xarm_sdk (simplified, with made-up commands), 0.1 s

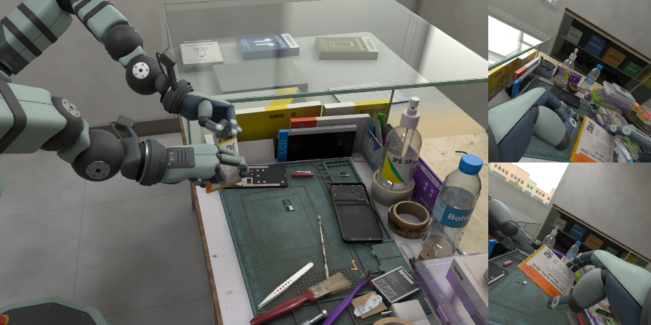R 529 -124 169, 51 29 -81, 86 -25 45, 57, tips 12 5 104, 20 74 105, 5 74 105, -9 36 47. L 561 -48 187, 22 -92 -31, -92 -31 24, 0, tips 18 -37 67, 15 -40 105, 5 -37 62, -8 -34 56. Camera 446 -674 620, 17 78 -61, 98 -21 0
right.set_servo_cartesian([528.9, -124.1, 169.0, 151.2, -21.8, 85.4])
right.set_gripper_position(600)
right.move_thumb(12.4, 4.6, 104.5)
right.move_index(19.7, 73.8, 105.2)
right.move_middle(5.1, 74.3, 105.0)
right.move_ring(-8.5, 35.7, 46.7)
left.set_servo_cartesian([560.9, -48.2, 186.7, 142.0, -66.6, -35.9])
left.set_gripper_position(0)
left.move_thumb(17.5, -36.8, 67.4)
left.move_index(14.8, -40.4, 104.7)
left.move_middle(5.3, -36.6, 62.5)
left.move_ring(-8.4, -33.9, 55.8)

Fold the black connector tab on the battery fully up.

right.set_servo_cartesian([528.9, -124.1, 169.1, 151.2, -21.9, 85.4])
right.set_gripper_position(442)
right.move_thumb(15.2, 39.0, 98.4)
right.move_index(19.1, 55.3, 104.1)
right.move_middle(5.3, 58.2, 102.8)
right.move_ring(-8.5, 35.8, 46.6)
left.set_servo_cartesian([558.7, -46.9, 191.1, 142.1, -66.6, -36.0])
left.move_thumb(17.5, -36.9, 67.2)
left.move_index(14.8, -40.2, 104.9)
left.move_middle(4.8, -36.4, 62.0)
left.move_ring(-8.3, -33.7, 56.0)
